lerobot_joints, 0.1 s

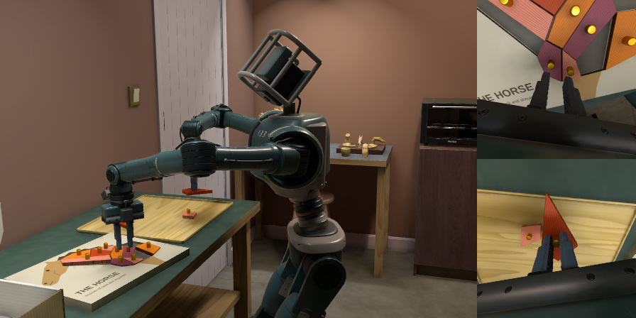R joints 103 52 -97 127 98 -88 77, 352 -181 146, -1 -1 -100, 6 100 -1, 12. L joints 101 38 -113 82 -79 76 -20, 534 227 82, 0 1 -100, -88 -48 0, 22. Torso joints 424. Base. Camera 239 1687 616, -3 -98 -20, -100 3 -2
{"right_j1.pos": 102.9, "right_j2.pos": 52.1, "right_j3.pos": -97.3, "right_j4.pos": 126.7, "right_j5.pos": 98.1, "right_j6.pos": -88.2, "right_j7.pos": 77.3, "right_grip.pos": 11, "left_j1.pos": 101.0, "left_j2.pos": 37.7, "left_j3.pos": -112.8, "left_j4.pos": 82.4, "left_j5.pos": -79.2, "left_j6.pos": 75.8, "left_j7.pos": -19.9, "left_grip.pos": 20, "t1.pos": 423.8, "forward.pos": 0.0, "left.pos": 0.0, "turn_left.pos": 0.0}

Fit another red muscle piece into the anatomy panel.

{"right_j1.pos": 102.0, "right_j2.pos": 41.9, "right_j3.pos": -98.0, "right_j4.pos": 119.4, "right_j5.pos": 97.6, "right_j6.pos": -86.4, "right_j7.pos": 71.4, "right_grip.pos": 0, "left_j1.pos": 103.4, "left_j2.pos": 41.4, "left_j3.pos": -112.7, "left_j4.pos": 89.2, "left_j5.pos": -79.9, "left_j6.pos": 76.9, "left_j7.pos": -20.3, "left_grip.pos": 20, "t1.pos": 422.9, "forward.pos": 0.0, "left.pos": 0.0, "turn_left.pos": 0.0}
